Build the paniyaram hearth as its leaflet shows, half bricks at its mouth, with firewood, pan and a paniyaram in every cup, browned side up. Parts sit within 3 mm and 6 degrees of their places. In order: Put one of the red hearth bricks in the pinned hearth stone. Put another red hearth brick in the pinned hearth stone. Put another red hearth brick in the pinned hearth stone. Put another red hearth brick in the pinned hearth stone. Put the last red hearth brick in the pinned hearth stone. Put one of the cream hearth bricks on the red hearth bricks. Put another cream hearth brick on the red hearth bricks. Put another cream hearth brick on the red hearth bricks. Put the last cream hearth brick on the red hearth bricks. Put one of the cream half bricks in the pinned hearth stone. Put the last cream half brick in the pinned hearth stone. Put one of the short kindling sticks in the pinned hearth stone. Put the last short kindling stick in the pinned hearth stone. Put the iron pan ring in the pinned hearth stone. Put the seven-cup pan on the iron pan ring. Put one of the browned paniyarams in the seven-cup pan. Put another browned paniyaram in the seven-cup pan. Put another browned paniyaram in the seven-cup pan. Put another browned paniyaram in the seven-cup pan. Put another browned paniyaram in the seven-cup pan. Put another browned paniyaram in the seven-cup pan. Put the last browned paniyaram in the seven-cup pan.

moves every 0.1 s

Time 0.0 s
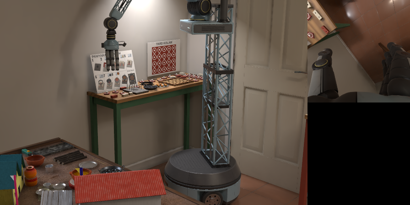C514 R428613963499600500518500402152t500408676i530590678m500590678r470590678e497454990

hold
B498500496
B494500487
B489500474
R500499502 B483501461
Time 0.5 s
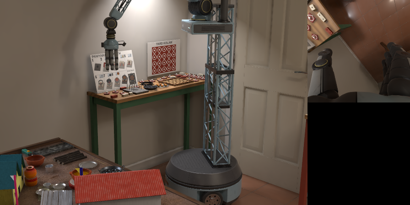C514 R427613972499600500513500401152t500408676i530590678m500590678r470590678e497454994

R500499503 B478501449
B473501441
R500499501 B470502434
B468502429
R500500502 B468502428
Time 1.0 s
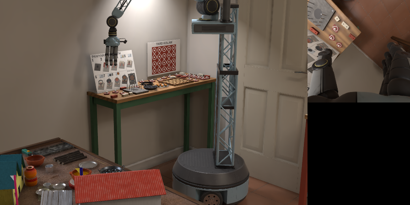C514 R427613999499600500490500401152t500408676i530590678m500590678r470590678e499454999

B468502429
B469502431
B472502438
B476501446
R499500499 B481501457
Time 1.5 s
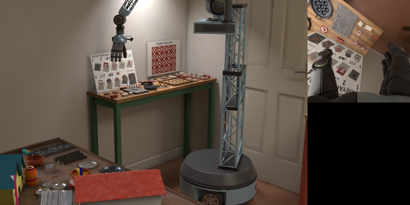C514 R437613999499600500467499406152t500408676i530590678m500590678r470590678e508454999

B486501468
R500500498 B491501481
hold
R499500498
hold
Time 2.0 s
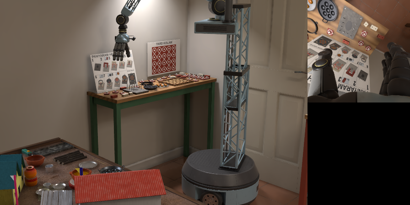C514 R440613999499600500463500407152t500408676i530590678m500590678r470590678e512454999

hold
hold
R501500500
hold
hold
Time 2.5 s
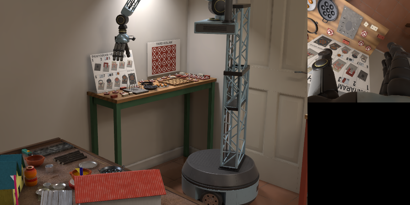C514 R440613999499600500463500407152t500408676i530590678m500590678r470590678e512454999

hold
B500500500
Ri500504498r500504498
Ri500515493r500515493
Ri500524487r500524487
Ri500528483r500528483
Ri500522484r500522484
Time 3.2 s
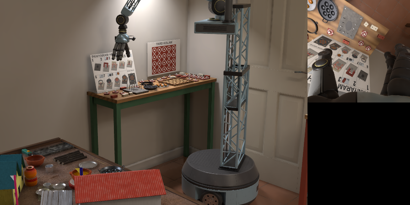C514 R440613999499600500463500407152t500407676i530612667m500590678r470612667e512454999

hold
hold
Ri500505496r500505496
R501500501t500501500i500504496m500499500r500504496
R509498507500501500500t500504500m500496500
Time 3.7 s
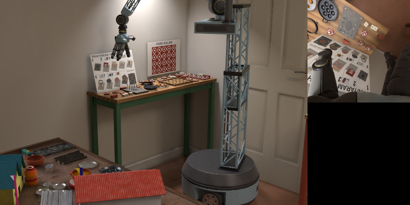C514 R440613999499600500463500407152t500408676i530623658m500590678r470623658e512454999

R519496517500502500500t500508500m500492500
R532494529500503500500t500510500m500490500
R542492537500505500500t500511500m500490500
R546491541500505500500t500509499m500490499
R548491542500505500500t500508499m500489499e518477527
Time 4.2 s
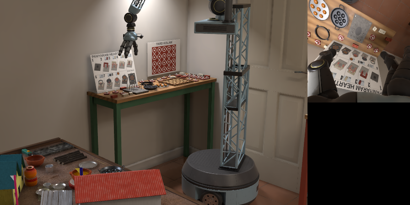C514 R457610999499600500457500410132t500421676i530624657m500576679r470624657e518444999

R548491543500505499500t500506499m500489499e519479527
R548491543500506499500t500506500m500489500e520481528
R548491543500506499500t500507500m500494500e521482529
R548491542500505499500t500508500m500494500e521483530
R548491542500505499500t500509500m500496500e522484530
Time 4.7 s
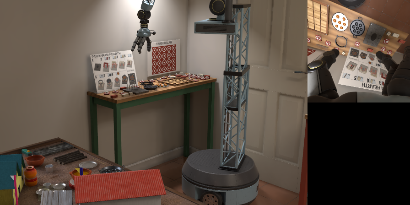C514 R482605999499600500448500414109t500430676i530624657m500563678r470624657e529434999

R547492542500506499500t500504500m500497500e523485530
R547491542500506499500t500504501i500497503m500487501r500497503e524486530
R548491542500505499500t500498500i500501500m500499500r500501500e525487529
R548491542500505500500t500502500m500501500e526488528
R548492542500505500500t500504500i500501499r500501499
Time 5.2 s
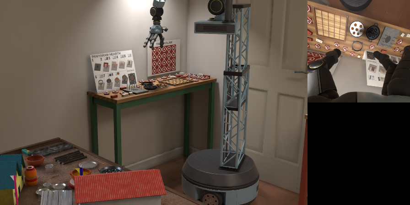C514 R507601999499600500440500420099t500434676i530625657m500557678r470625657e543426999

R547491542500505499500
R548492542500506499500t500503500
R547491542500506499500
R548491542500505500500
R547492542500505500500e528495522
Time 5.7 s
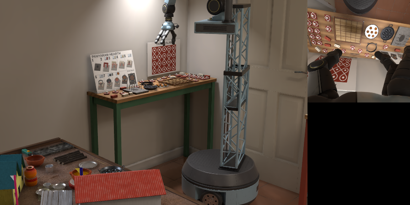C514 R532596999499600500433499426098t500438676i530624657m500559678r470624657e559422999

R546492541500506499500
R537493533500505499500
R527495524
R516498514
R506499505500501499500
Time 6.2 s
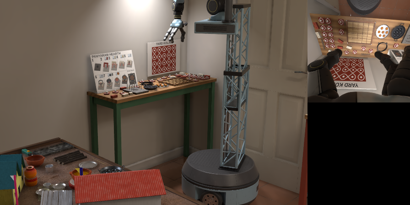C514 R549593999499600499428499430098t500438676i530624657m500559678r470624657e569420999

hold
hold
R500500500501500500500
hold
hold
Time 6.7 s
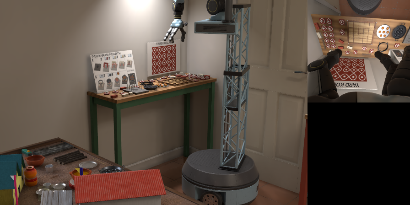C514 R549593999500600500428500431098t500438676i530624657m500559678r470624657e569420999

hold
R502497506500509500500t500502499m500497500
R505493513500519500500t500506499m500493500
R508490520499529501500t500509500m500490500
R511488525499537501500t500510500m500488500
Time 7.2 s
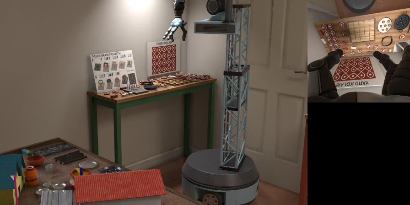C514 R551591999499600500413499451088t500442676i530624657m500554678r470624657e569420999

R512486528500541500500t500509500m500488500
R512486528500542500500t500507500m500488500e490502495
R511486528500542500500t500507500m500488500e489503496
R512486528500541500500t500509500m500488500e489504497
R512485529501541500500t500511500m500488500e488505498
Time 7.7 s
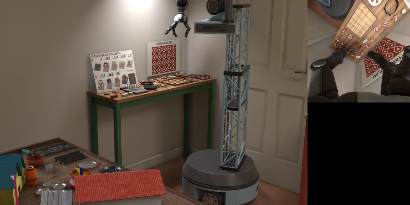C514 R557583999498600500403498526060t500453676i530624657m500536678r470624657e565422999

R511485529501541501500t500512500m500490500e487506498
R511486528501542500500t500512500m500495500e486508499
R512487528501542500500t500512500m500496500e485509500
R512486528501541500500t500502499i500499501m500495499r500499501
R511487527501538500500t500507498i500495504m500484496r500495504
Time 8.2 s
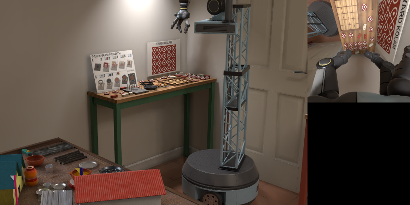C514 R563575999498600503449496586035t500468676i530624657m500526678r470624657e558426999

R508490521501530500500t500502500i500501500m500499500r500501500
R505493515501521499500t500501500i500501499m500500501r500501499
R503496507501511499500t500502501m500508502
R501498502
hold
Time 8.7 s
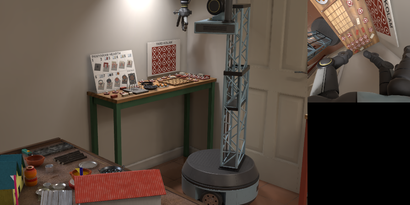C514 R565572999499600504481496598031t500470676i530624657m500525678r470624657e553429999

R500500500500500500500
hold
R500500500
hold
R500501499
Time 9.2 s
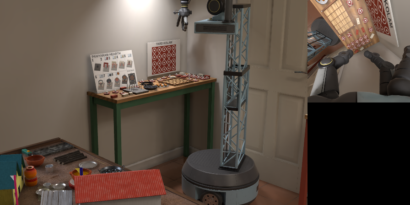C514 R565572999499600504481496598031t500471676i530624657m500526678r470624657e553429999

R500505500e499505499
R500509500e499510499
R500511500e499513499
R500513500e500514499
R500517500e500518500
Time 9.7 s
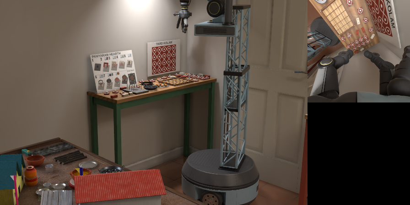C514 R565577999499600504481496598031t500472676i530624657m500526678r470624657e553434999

R500521500e500521500
R500524500e500522501
R500527500e499523503
R500525500e499522502
R500522500e500521501
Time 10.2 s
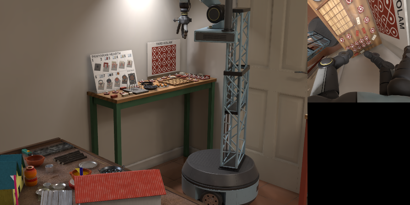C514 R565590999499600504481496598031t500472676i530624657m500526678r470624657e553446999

R500520499e501520499
R501520499e500521499
R501521500e500521499
R500521500e500521500
R500522500e500521500
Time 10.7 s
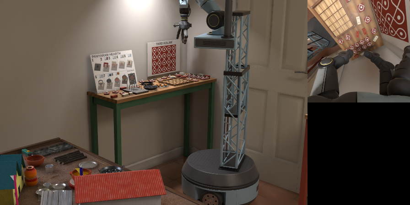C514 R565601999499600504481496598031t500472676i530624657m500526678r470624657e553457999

R500520500e500521500
R500521500e500521500
R500521500e500521500
R500521499e500521499
R500521500e500521499
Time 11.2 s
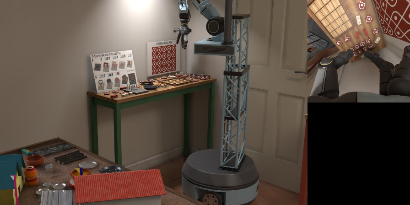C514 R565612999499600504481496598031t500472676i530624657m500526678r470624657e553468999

R500521500e500521500
R500521500e500521500
R500520500e500520499
R500520500e500520499
R500520500e500520499
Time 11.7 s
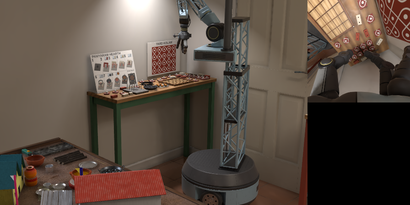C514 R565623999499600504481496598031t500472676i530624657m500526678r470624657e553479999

R500522500e500521500
R500521500e500521500
R500520500e500521500
R500520500e500520499
R500521499e500521500
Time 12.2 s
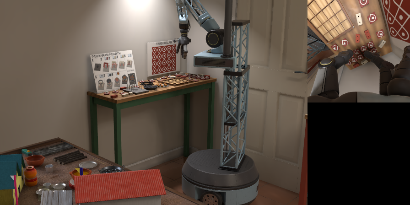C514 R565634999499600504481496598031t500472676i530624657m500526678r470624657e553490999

R500521499e500521500
R500521500e500521500
R500520500e500521500
R500520500e500521500
R500521500e500521500
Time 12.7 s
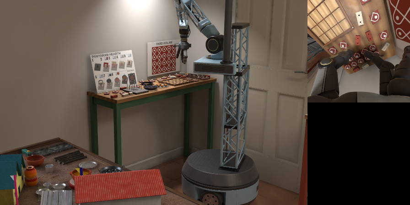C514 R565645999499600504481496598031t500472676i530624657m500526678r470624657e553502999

R500521500e500521500
R500521500e500521500
R500520500e500520500
R500520500e500520500
R500520500e500520500
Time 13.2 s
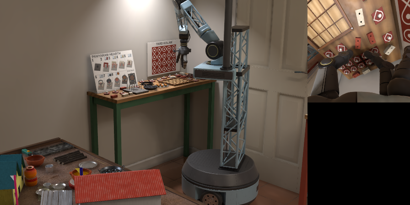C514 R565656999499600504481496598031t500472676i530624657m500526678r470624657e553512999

R500521500e500520500
R500520500e500520500
R500519500e500520499
R500518499e501520498
R500517499e501519497
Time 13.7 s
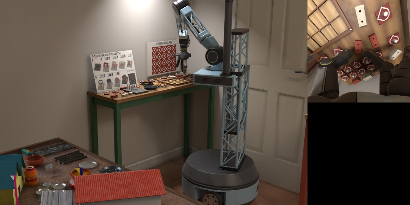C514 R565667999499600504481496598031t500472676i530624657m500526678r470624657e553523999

R500514500e501517497
R500510500e500512499
R500507500e500508500
R500504500e500504501
Re500502501
